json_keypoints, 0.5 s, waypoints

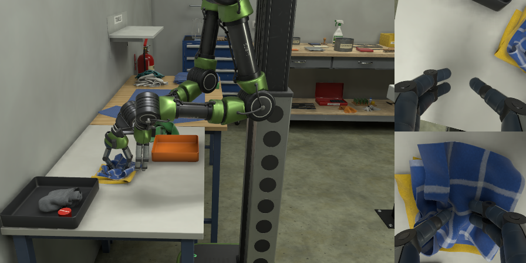R 452 29 25, -1 -1 -100, -100 0 1, 24, tips 0 -21 146, 12 20 147, -12 20 147. L 337 207 133, 12 0 -99, 24 -97 3, 26, tips 0 22 146, 12 -22 147, -12 -21 147. Base. Camera 141 1305 686, 0 -93 -37, -100 -1 1
{"right": {"points": [453.6, 29.5, 145.2, 474.4, 28.6, 24.9, 430.2, 28.7, 25.4], "thumb": [0.0, -21.3, 145.7], "index": [11.5, 20.1, 146.6], "middle": [-11.5, 19.9, 146.6]}, "left": {"points": [321.8, 206.7, 251.7, 342.0, 184.4, 133.2, 331.1, 229.3, 131.9], "thumb": [0.0, 22.1, 145.5], "index": [11.5, -21.5, 146.7], "middle": [-11.5, -21.0, 146.9]}, "base": [0.0, 0.0, 0.000]}

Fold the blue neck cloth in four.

{"right": {"points": [450.4, 36.9, 143.5, 472.1, 38.9, 23.3, 426.3, 34.1, 23.8], "thumb": [0.0, -21.6, 145.6], "index": [11.5, 21.7, 147.2], "middle": [-11.5, 20.6, 146.5]}, "left": {"points": [322.0, 206.5, 251.6, 342.2, 184.4, 133.2, 331.3, 229.1, 131.9], "thumb": [0.0, 21.9, 145.5], "index": [11.5, -21.4, 146.8], "middle": [-11.5, -20.6, 146.8]}, "base": [-0.1, 0.0, 0.000]}
